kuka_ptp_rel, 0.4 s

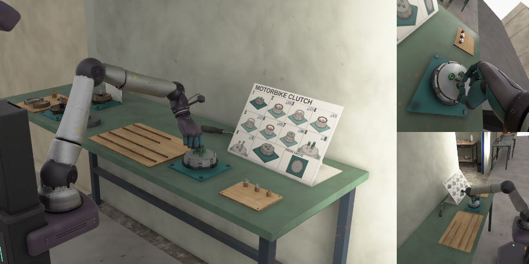R joints -18 34 -28 80 -22 76 105, 560 -111 61, 0 0 -100, -23 -97 0, 6, tips 16 32 107, 18 60 108, 6 45 64, -10 43 57, -22 41 52. Torso joints 540. Base. Camera -635 -1314 787, 66 66 -36, 70 -71 0

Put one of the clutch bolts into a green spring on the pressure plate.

PTP_REL {A1 2.58, A2 5.79, A3 -1.78, A4 -8.95, A5 7.20, A6 12.00, A7 10.12}
GRIP(0.0)
SET_middle({middle_x 0.0, middle_y 0.0, middle_z -2.4})
SET_little({little_x -0.5, little_y 1.0, little_z -1.6})
